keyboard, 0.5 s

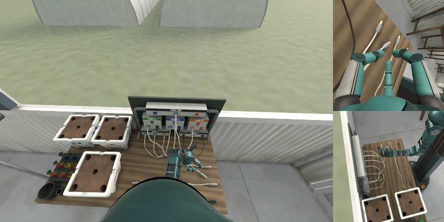R 202 835 250, 64 71 -29, -4 -35 -93, 24, tips 0 -21 152, 17 10 153, -17 10 152. Base. Camera 1694, 0 74 67, 100 0 0

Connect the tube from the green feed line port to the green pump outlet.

> a2 f17 w2 e1
